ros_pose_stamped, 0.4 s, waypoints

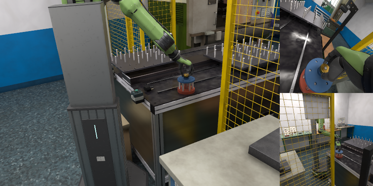R 305 -553 127, 0 -6 -100, 2 -100 6, 28, tips 14 24 124, 24 68 126, 6 67 125, -10 40 59. Base. Camera -1259 -328 747, 90 6 -43, 3 -100 -7
pose: {position: {x: 0.3052, y: -0.5527, z: 0.1266}, orientation: {x: 0.999, y: 0.008, z: 0.001, w: 0.031}}
gripper: {position: 0.0282}
thumb: {thumb_x: 0.0143, thumb_y: 0.0245, thumb_z: 0.1244}
index: {index_x: 0.0242, index_y: 0.0680, index_z: 0.1256}
middle: {middle_x: 0.0065, middle_y: 0.0674, middle_z: 0.1249}
ring: {ring_x: -0.0098, ring_y: 0.0405, ring_z: 0.0589}
base: {forward: 0.0000, left: 0.0000, turn_left: 0.000}

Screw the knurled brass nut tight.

pose: {position: {x: 0.3052, y: -0.5511, z: 0.1251}, orientation: {x: 0.903, y: -0.427, z: -0.016, w: 0.049}}
gripper: {position: 0.0140}
thumb: {thumb_x: 0.0175, thumb_y: 0.0362, thumb_z: 0.1213}
index: {index_x: 0.0230, index_y: 0.0621, index_z: 0.1235}
middle: {middle_x: 0.0059, middle_y: 0.0644, middle_z: 0.1236}
ring: {ring_x: -0.0098, ring_y: 0.0415, ring_z: 0.0568}
base: {forward: -0.0001, left: -0.0001, turn_left: 0.000}
